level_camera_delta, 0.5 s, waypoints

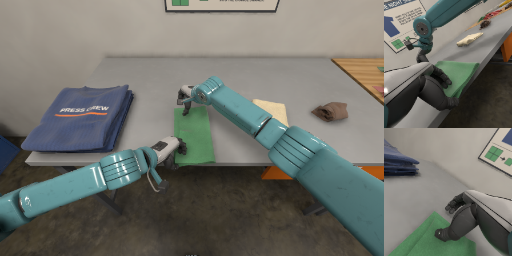R -38 460 525, -28 95 10, -24 -17 96, 55, tips 15 12 124, 21 82 125, 4 82 125. L -42 471 280, 29 95 15, -37 25 -90, 36, tips 15 -21 124, 21 -72 125, 4 -73 125. Base. Head 0 49. Camera 1306, 0 75 66, 100 0 0

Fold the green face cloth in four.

R499504504500500500501t499499500i500501500m500500500 L500502500499500501501t500500500m500500500 B500500500
